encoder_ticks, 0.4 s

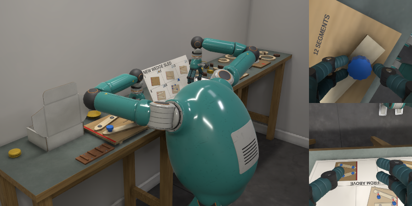R joints 136 119 -99 127 111 -99 -54, 318 -398 168, 0 0 -100, 0 100 0, 49, tips 0 -34 146, 12 32 147, -12 32 147. L joints 104 40 -68 109 -87 94 -69, 403 9 64, 0 0 -100, -94 -34 0, 37, tips 0 28 146, 12 -26 147, -12 -26 146. Torso joints 436. Base. Camera -727 1209 865, 59 -70 -40, -76 -64 0
3600,3398,921,3496,3310,924,1436,49,0,-34,146,12,32,147,-12,32,147,3231,2506,1279,3289,1057,3122,1268,37,0,28,146,12,-26,147,-12,-26,146,436,0,0,2048

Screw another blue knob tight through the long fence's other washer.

3600,3398,921,3496,3311,924,1437,49,0,-33,146,12,33,147,-12,33,147,3238,2503,1271,3285,1057,3120,1901,37,0,27,145,12,-27,147,-12,-27,146,436,0,0,2048
